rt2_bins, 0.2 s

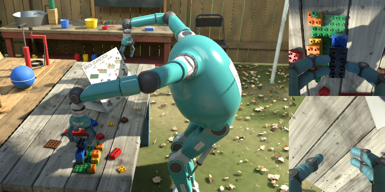R 525 -457 150, 1 0 -100, 61 79 1, 54, tips 0 -36 146, 12 35 147, -12 35 146. L 463 584 88, 0 1 -100, 99 12 0, 25, tips 0 23 130, 12 -19 131, -12 -19 131. Base. Camera -51 1692 887, 18 -88 -43, -98 -21 0

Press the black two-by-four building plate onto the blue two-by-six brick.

0 128 128 128 128 128 128 147 128 128 128 128 128 128 128 128 128 129 129 127 128 129 127 234 128 128 128 128 128 128 128 128 128 128 128 128
